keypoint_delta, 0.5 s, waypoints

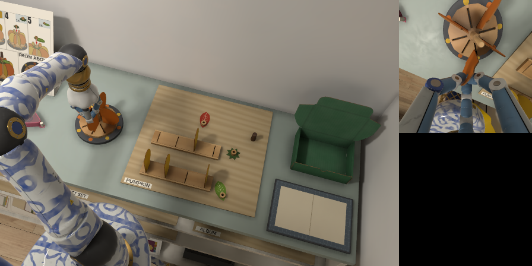R -271 998 674, 0 100 -2, 97 0 -25, 0, tips 0 -7 147, 6 6 145, -5 6 146. Base. Camera 1145, 6 85 53, 100 -7 0

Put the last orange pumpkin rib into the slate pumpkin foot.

R495519505487499504510500498t500519488i482487486m519487485 B500500500
